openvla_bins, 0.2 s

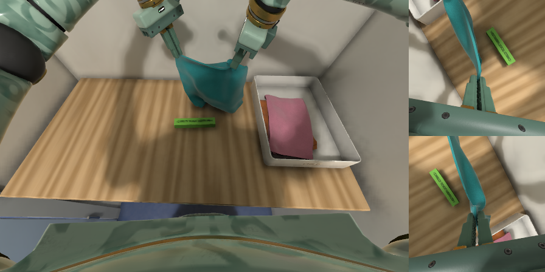R 87 -207 406, -21 26 94, 32 -89 32, 6. L -83 -252 436, 30 50 81, -69 70 -18, 3. Base. Camera 485, 0 -50 -87

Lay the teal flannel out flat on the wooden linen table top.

125 117 118 132 120 113 9 121 123 113 129 122 108 13 128 128 128
